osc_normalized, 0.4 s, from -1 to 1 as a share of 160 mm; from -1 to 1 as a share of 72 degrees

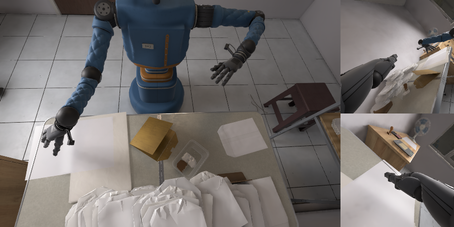R 705 -433 818, 0 3 -100, 11 -99 -3, 44, tips 78 74 93, 32 129 111, 6 141 113, -21 138 103. L 488 281 951, 48 -43 -77, -56 52 -64, 27, tips 57 -103 74, 33 -141 99, 6 -153 101, -22 -144 97. Camera 952 -17 1587, -43 9 -90, 7 100 6

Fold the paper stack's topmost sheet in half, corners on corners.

[0.000, 0.000, 0.000, 0.000, 0.000, 0.000, -1.00, -0.303, -0.328, 0.066, -0.005, -0.059, 0.023, 0.000, -0.113, 0.033, 0.009, -0.125, 0.059, 0.000, 0.000, 0.000, 0.000, 0.000, 0.000, 0.43, 0.000, 0.000, 0.000, 0.000, 0.000, 0.000, 0.000, 0.000, 0.000, 0.000, 0.000, 0.000]
